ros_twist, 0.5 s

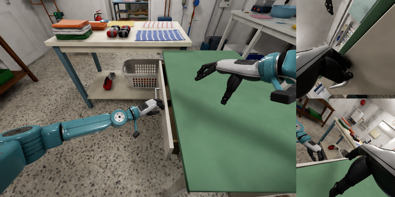R 506 -209 968, 21 15 -97, 79 55 26, 96, tips 15 -12 123, 21 102 126, 4 106 126. L 585 -58 751, 39 -58 -72, -40 60 -69, 12, tips 15 -33 125, 21 -60 125, 4 -61 125. Base. Head 0 46. Camera 214 1 1217, 70 0 -72, 0 -100 0

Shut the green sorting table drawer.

right_twist: {linear: {x: 0.000, y: 0.000, z: 0.000}, angular: {x: 0.00, y: 0.00, z: 0.00}}
right_gripper: {position: 0.096}
right_thumb: {thumb_x: 0.000, thumb_y: 0.000, thumb_z: 0.000}
right_index: {index_x: 0.000, index_y: 0.000, index_z: 0.000}
right_middle: {middle_x: 0.000, middle_y: 0.000, middle_z: 0.000}
left_twist: {linear: {x: 0.001, y: -0.020, z: -0.011}, angular: {x: 0.00, y: 0.00, z: 0.00}}
left_gripper: {position: 0.014}
left_thumb: {thumb_x: 0.000, thumb_y: 0.000, thumb_z: 0.000}
left_index: {index_x: 0.000, index_y: 0.000, index_z: 0.000}
left_middle: {middle_x: 0.000, middle_y: 0.000, middle_z: 0.000}
cmd_vel: {linear: {x: 0.000, y: 0.000}, angular: {z: 0.000}}
head: {pan: 0.00, tilt: 0.00}
